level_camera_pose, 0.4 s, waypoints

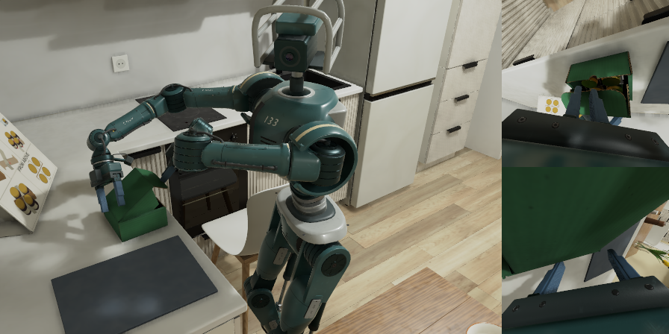R -426 742 1082, 25 77 -58, 75 -54 -39, 80. L -281 706 1193, -61 80 2, -2 1 -100, 16. Base. Camera 839, 0 49 87, 100 0 0
R394685520525577442575446461080 L430676548439580502498501400016 B500500500

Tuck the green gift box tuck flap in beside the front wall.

R394686521526577442574446461080 L428681545439579501498501400016
